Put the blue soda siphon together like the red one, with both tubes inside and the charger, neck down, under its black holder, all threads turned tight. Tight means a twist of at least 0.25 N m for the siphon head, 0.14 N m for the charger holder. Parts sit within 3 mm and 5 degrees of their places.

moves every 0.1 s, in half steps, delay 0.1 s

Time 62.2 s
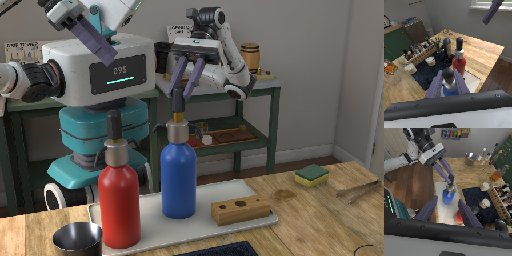C522 R449571528566575503504500400066e347567510 L489595526466560428410500543033e538613613

L497502495
L496500493
L497500495
L497500495
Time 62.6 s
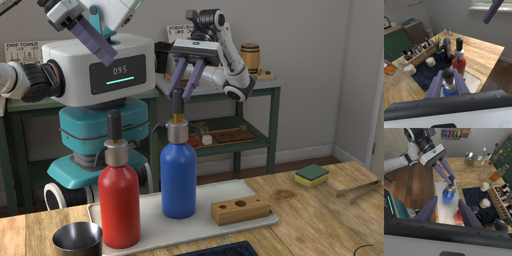C522 R449572528566575503504500400066e347567510 L488595525466560428410500543033e538613612

L498502496502498499500
R500500500 L498502496505498497500
L498504496511500495500
R500500500500498500480 L498504496513500494500
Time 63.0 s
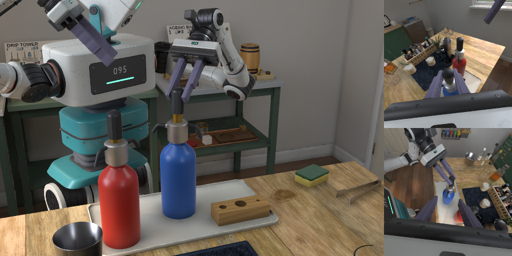C522 R449571528566575503504500400066e347567510 L488596524467562429409500542033e537612611

R506504499492490502500 L499506498511500495500
R513508498482478504500 L500508500507500496500
R522516496465458510500 L501510502505500497500
R532522493452442517500e550474493 L500508500502500499513
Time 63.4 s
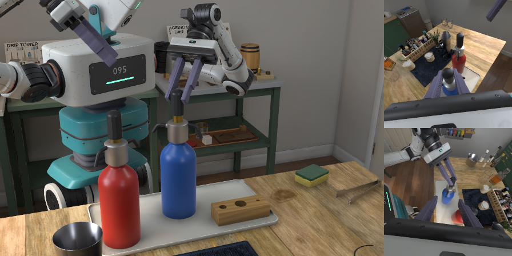C522 R450572528564576503513493401066e349566509 L488597524469569435409500542033e536607608

R539524494449430518500e561470492 L502506499
R540524496449424518500e567474492
R539522494452420519500
R540520496453418518500
